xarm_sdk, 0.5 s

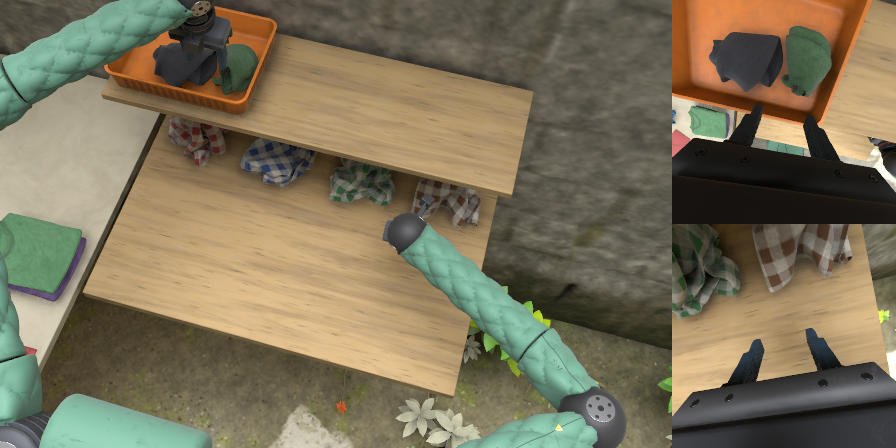R 806 -265 94, 42 0 -91, 0 -100 0, 59. L 881 208 488, 11 5 -99, 1 -100 -5, 58. Base. Camera -19 -317 1705, 45 13 -89, 28 -96 1
right.set_servo_cartesian([805.7, -265.4, 94.2, 179.9, -25.0, 0.2])
right.set_gripper_position(459)
left.set_servo_cartesian([880.5, 207.5, 488.4, -176.9, -6.1, 0.2])
left.set_gripper_position(448)
base.move(0.0, 0.0, 0.0)

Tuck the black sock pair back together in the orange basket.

right.set_servo_cartesian([806.2, -265.3, 94.0, 179.9, -25.0, 0.2])
left.set_servo_cartesian([881.5, 207.8, 490.9, -176.9, -6.0, 0.3])
left.set_gripper_position(471)
